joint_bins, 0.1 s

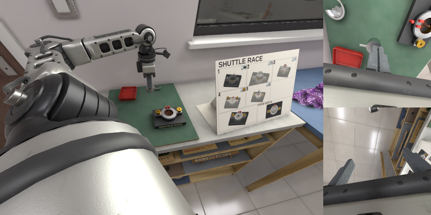R joints 144 37 -103 107 -44 97 -111, 318 -125 372, 0 0 -100, 0 100 0, 110. L joints 120 99 -115 107 -92 95 -16, 316 492 125, 0 -1 -100, -43 -90 1, 2. Torso joints 356. Base. Head 55 45. Camera 87 67 452, 41 58 -70, 82 -57 0

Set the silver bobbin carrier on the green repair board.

128 128 128 128 128 128 128 255 123 128 124 123 126 119 123 0 128 128 128 128 128 128
